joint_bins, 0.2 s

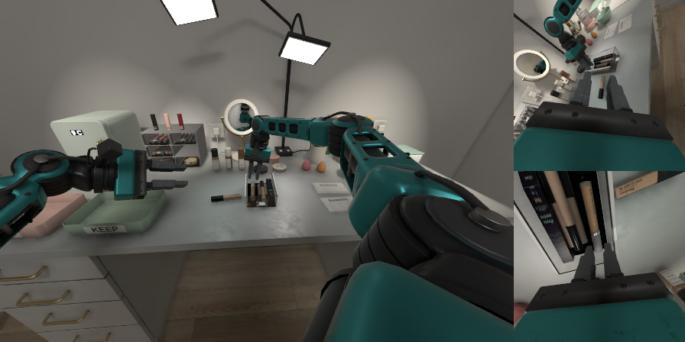R joints 98 66 -105 62 103 -79 42, 507 -513 53, 11 11 -99, 72 67 16, 20. L joints 73 -2 -60 62 -67 60 -105, 476 -217 193, -21 -92 -34, -58 40 -71, 30. Torso joints 62. Camera 100 -68 403, 58 -66 -48, -75 -66 0

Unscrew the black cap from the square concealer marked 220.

141 126 133 136 122 111 174 53 127 127 131 129 124 129 97 83 128
